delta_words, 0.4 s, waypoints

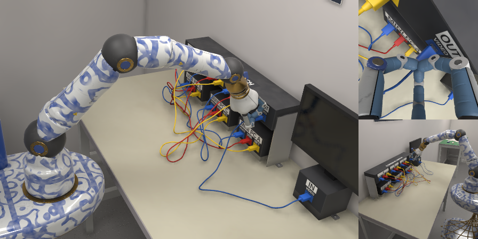R 290 739 1195, 43 83 35, 73 -10 -68, 0, tips 0 -8 133, 6 3 130, -8 6 133. Base. Camera 909, 4 53 84, 100 -7 0

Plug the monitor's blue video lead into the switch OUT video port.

R right 12 away 6 cw 1 close 1t500511492i491495493m514490488
